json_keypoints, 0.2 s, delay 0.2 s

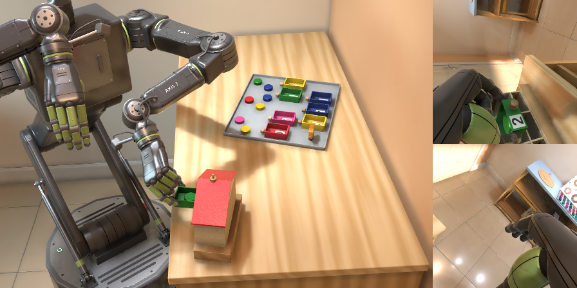R 473 -162 360, -1 0 -100, 94 -34 -1, 96, tips 15 -12 123, 21 106 124, 4 106 125, -13 107 122, -28 104 102. L 543 10 115, 47 45 -75, -69 73 1, 29, tips 15 -17 124, 14 -76 125, 6 -45 63, -10 -43 56, -22 -42 51. Base. Camera 1395 -447 1000, -66 45 -61, 59 81 -4
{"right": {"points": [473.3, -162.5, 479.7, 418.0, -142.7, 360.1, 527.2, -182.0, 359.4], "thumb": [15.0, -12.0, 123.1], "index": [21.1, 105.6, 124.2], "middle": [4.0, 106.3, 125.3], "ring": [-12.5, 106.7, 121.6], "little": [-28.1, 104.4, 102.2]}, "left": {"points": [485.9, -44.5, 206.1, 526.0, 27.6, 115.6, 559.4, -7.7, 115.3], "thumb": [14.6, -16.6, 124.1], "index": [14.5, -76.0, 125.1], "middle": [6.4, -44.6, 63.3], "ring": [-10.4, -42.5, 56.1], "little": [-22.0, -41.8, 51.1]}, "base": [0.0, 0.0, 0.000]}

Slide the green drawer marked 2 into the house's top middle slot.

{"right": {"points": [473.5, -161.9, 479.7, 418.2, -142.3, 360.1, 527.3, -181.6, 359.4]}, "left": {"points": [507.5, -24.0, 205.8, 552.6, 42.9, 115.3, 575.8, 18.4, 115.1], "thumb": [15.6, -28.6, 122.1], "index": [16.0, -64.0, 123.1], "ring": [-10.6, -42.7, 55.7], "little": [-21.6, -41.9, 51.3]}, "base": [-0.1, 0.0, 0.000]}
